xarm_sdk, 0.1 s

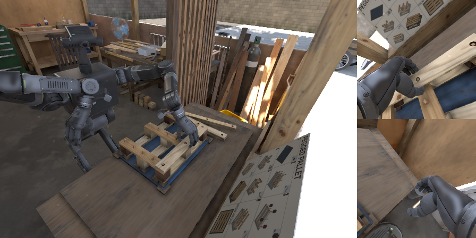R 346 -226 210, 0 0 -100, 37 -93 0, 62, tips 15 8 125, 21 85 126, 4 85 126, -12 85 122, -27 88 109. L 650 101 136, 1 0 -100, -100 0 -1, 50, tips 15 -15 124, 21 -80 125, 4 -80 126, -12 -80 121, -28 -77 110. Base. Camera 980 -443 726, -47 67 -58, 80 60 5
right.set_servo_cartesian([346.1, -225.8, 210.3, -179.9, 0.1, 21.5])
right.set_gripper_position(550)
right.move_thumb(15.0, 8.1, 124.8)
right.move_index(20.7, 85.1, 125.6)
right.move_middle(3.7, 85.3, 125.6)
right.move_ring(-12.1, 85.3, 121.5)
right.move_little(-27.5, 88.3, 109.4)
left.set_servo_cartesian([649.7, 100.9, 136.5, -179.4, 0.1, -90.0])
left.set_gripper_position(443)
left.move_thumb(15.2, -14.9, 124.4)
left.move_index(20.6, -79.9, 125.3)
left.move_middle(4.1, -79.9, 125.6)
left.move_ring(-12.2, -80.1, 121.4)
left.move_little(-27.8, -76.8, 109.7)
base.move(0.0, 0.0, 0.0)

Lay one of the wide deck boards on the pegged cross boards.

right.set_servo_cartesian([345.9, -226.0, 210.4, -179.9, 0.0, 21.5])
right.set_gripper_position(552)
right.move_thumb(15.0, 8.0, 124.8)
right.move_index(20.7, 85.3, 125.6)
right.move_middle(3.7, 85.5, 125.7)
right.move_ring(-12.0, 85.5, 121.6)
right.move_little(-27.5, 88.2, 109.4)
left.set_servo_cartesian([646.3, 111.7, 155.4, -179.1, 0.0, -86.3])
left.set_gripper_position(551)
left.move_thumb(15.2, -8.1, 124.4)
left.move_index(20.6, -86.0, 125.3)
left.move_middle(4.1, -85.5, 125.6)
left.move_ring(-12.2, -85.6, 121.6)
left.move_little(-27.8, -86.4, 109.7)
base.move(0.0, 0.1, 0.0)
